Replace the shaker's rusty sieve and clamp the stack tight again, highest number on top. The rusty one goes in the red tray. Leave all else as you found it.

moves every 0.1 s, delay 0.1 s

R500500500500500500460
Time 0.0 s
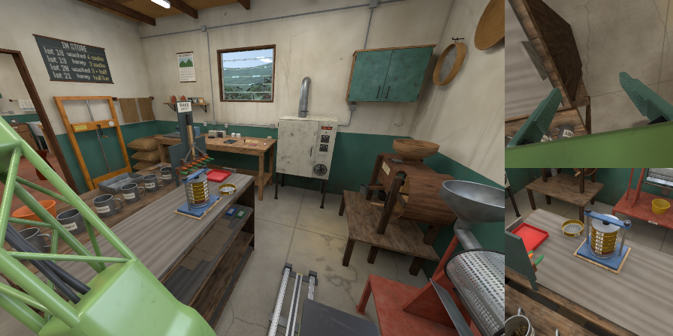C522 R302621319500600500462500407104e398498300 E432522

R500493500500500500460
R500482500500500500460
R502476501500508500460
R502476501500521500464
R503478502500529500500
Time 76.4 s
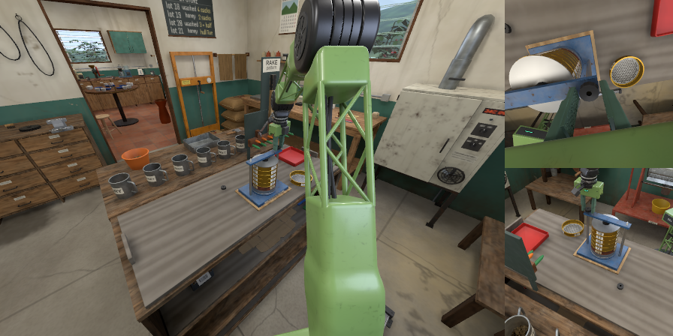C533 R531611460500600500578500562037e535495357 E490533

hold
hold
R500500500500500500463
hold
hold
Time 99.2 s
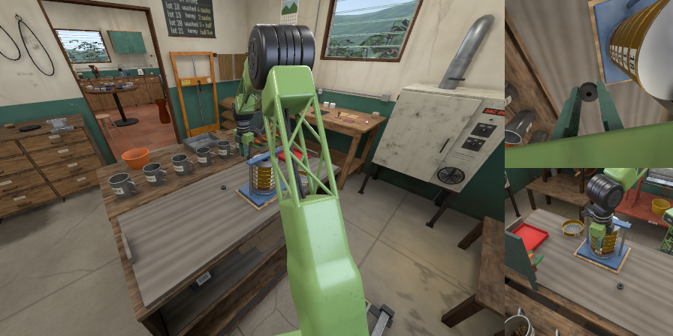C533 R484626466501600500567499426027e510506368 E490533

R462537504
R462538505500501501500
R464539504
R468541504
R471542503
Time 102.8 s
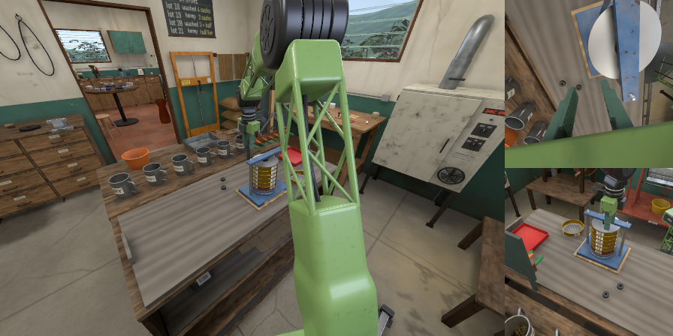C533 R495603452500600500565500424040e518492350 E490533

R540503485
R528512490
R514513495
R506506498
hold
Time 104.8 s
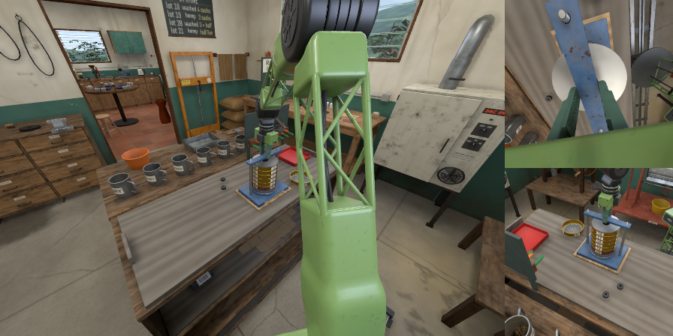C533 R513615445500600500565500424032e526490348 E490533

hold
hold
hold
hold
R500490500
R500479500
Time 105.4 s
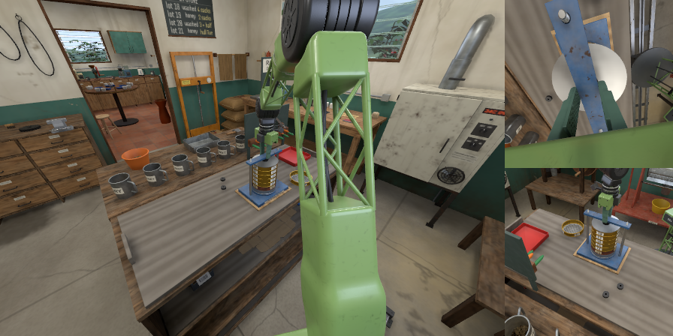C533 R513613445500600500565500424032e527490347 E490533

R499473499
R497474496
R491478487500502500500
R483482475500506500500
R475489464500515500500
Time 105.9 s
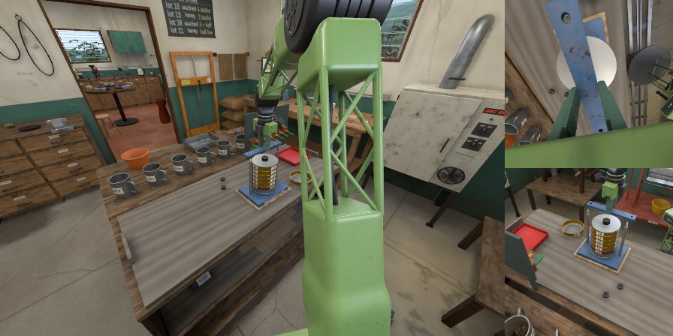C533 R509601439500600500561500421031e526485338 E490533

R470496459500523500500
R468503458500525500500
R467512460499525500500
R469524467499526500500
R471534473500526500500
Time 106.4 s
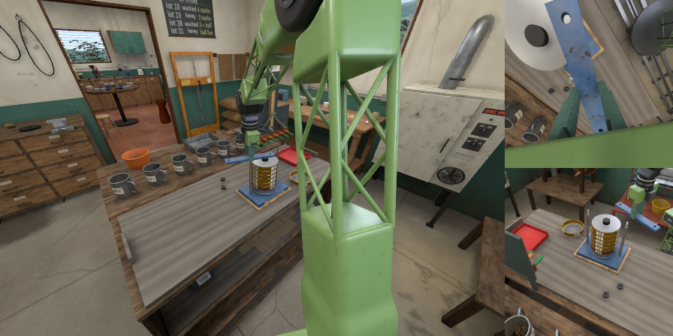C533 R491607418501600500518500402031e519480325 E490533

R475542481500526501500
R478546488500526501500
R482549493500526500500
R483550495500526500500
R485550496499526500500
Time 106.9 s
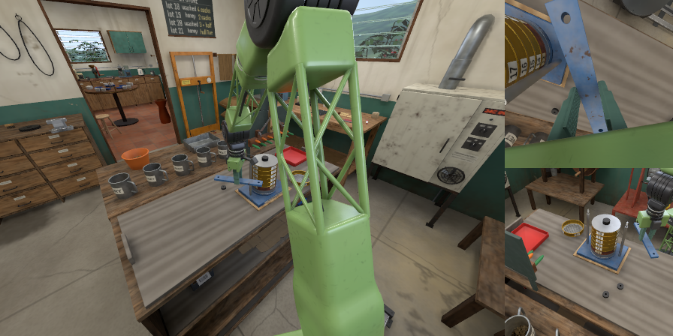C533 R479633411500600500467501406031e509487336 E490533

R485549497500526500500
R485550497500525500500
R487549496500524500500
R490544497500520500500
R494535497500514500500
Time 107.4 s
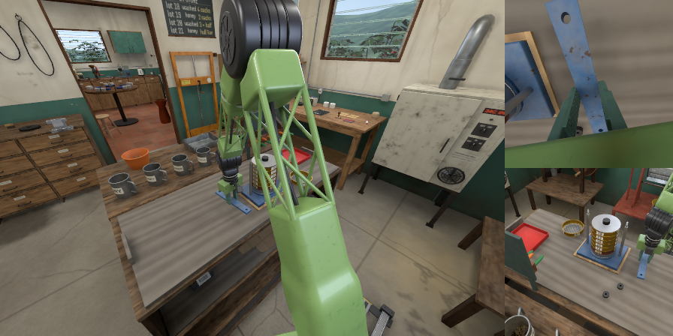C533 R472661410501600500428500430031e497499354 E490533

R498525498500507501500
R500516499
R501506500500500500500
hold
hold
R500502500500500500510
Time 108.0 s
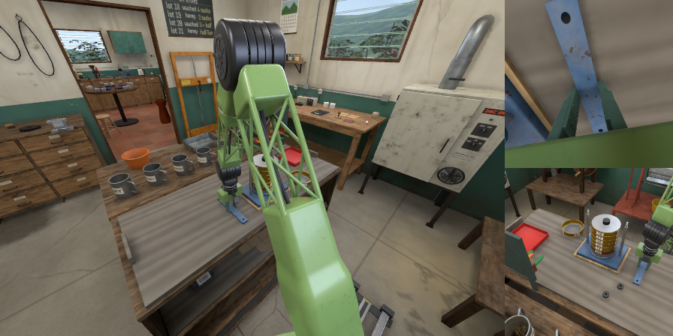C533 R471669409500600500424500435032e494504360 E490533

hold
hold
hold
R500497500
R500489500
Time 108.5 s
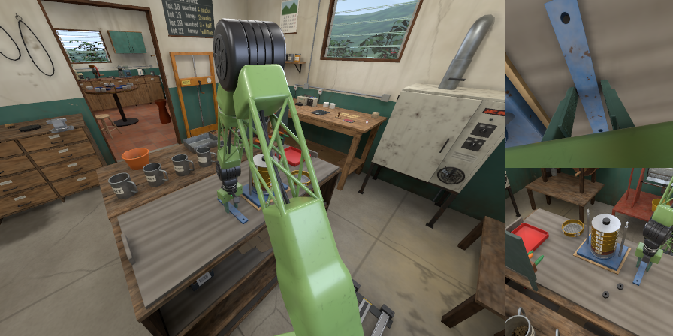C533 R471669409500600500424500435041e494504360 E490533

R501477501
R501468503500499500500
R503460507500492500506
R506454510500481500500
R509450514500474500500
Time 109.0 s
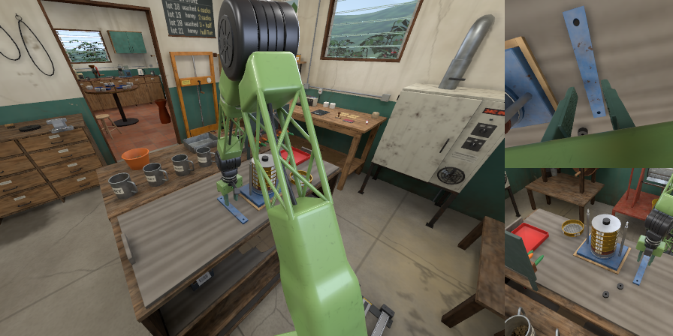C533 R472653411500600500430500428045e501494348 E490533

R511450516500472500500
R513452517500472500500
R515453517500472499500
R517453518500472499500
R520455519500473500500
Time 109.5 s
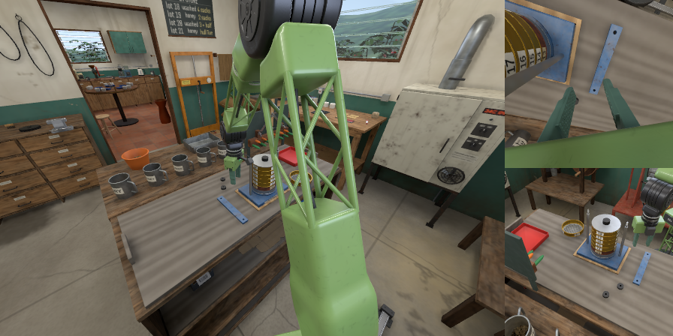C533 R478628419500600500472500404048e509488339 E490533

R525458520500473500500
R528461522500472500500
R532468525500472500500
R537478528500472500500
R540493530500472500500
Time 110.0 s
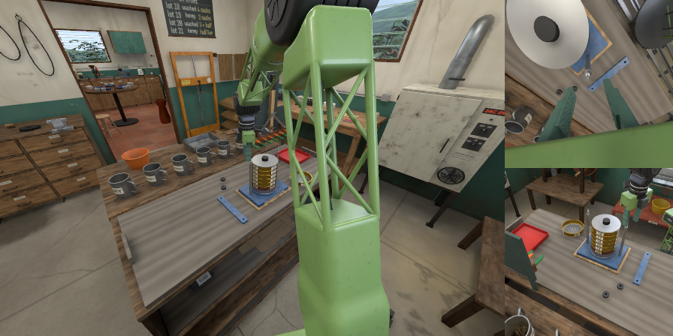C533 R493605431500600500525500403048e519484334 E490533

R541507529500473499500
R534515523501478499500
R521519515501487500500
R510514507500494500500
R504507503
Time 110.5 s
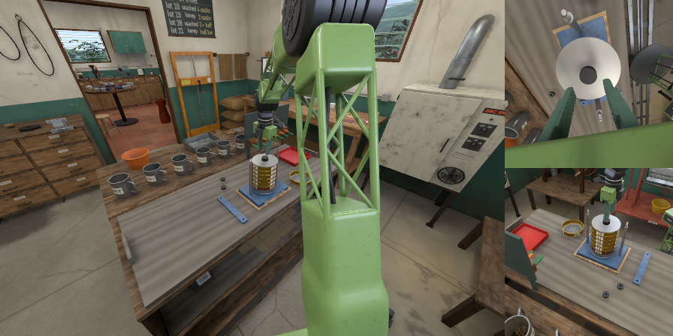C533 R512609444500600500564500423048e527489345 E490533

hold
hold
hold
R500509500
R500516500
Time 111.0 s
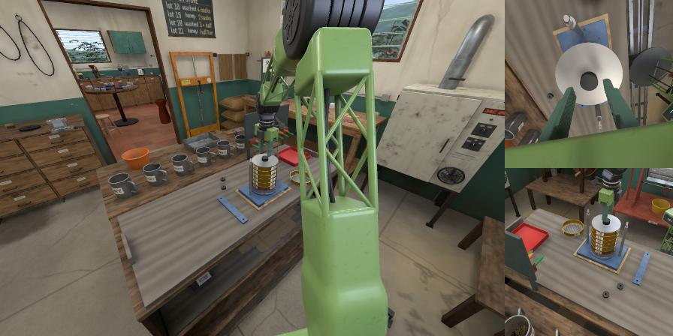C533 R513610445500600500565500424048e527489346 E490533

R500519500
R500516500
R500510500
hold
hold
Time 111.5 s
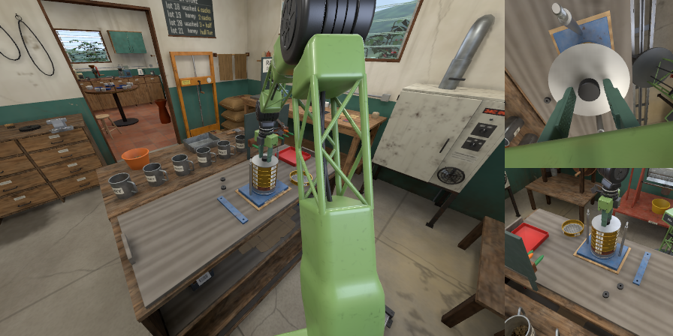C533 R513618445500600500565500424048e526491349 E490533

R500500500501500500460
R500500500500500500460
R500499500500500500460
R500500501500500500466
R500500500
